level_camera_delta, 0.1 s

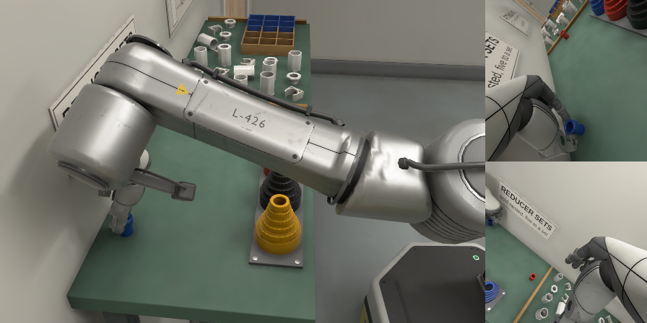R 88 155 784, 0 100 0, -100 0 2, 104, tips 9 -10 133, 25 112 135, 7 113 135, -11 113 131. L -168 434 445, -27 96 1, -3 0 -100, 13, tips 15 -30 134, 17 -72 135, 7 -47 80, -11 -44 70. Camera 469, 0 61 79, 100 0 0

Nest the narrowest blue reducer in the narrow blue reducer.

R500500500500500500500 L500503500500500500498t500498501i499503501m499500500r500500501
